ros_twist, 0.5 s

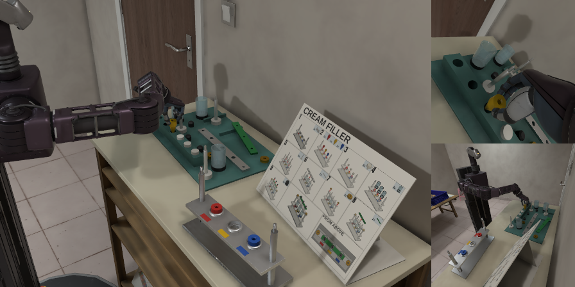R 499 203 88, 0 0 -100, 82 57 0, 22, tips 13 22 104, 20 57 105, 5 56 105, -8 34 52, -18 33 47. Base. Camera 317 -1225 862, 20 83 -52, 97 -23 -1

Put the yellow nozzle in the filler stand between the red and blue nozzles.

twist: {linear: {x: 0.015, y: -0.145, z: 0.149}, angular: {x: 0.01, y: 0.00, z: -0.25}}
gripper: {position: 0.006}
thumb: {thumb_x: 0.000, thumb_y: 0.010, thumb_z: -0.003}
index: {index_x: -0.001, index_y: -0.007, index_z: -0.001}
middle: {middle_x: 0.001, middle_y: -0.005, middle_z: 0.000}
ring: {ring_x: 0.001, ring_y: 0.000, ring_z: -0.004}
little: {little_x: 0.000, little_y: 0.001, little_z: -0.004}
cmd_vel: {linear: {x: 0.000, y: 0.000}, angular: {z: 0.000}}
